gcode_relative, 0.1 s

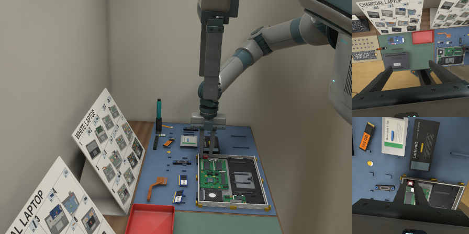R 419 -415 25, 0 0 -100, -100 4 0, 24. L 486 193 513, 0 0 -100, 0 -100 0, 128. Base. Camera 550 908 736, -1 -92 -39, -100 0 3

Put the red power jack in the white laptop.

T1 G91 G1 X0.2 Y0.1 Z3.0 A0.0 B0.0 C0.0 S34.2
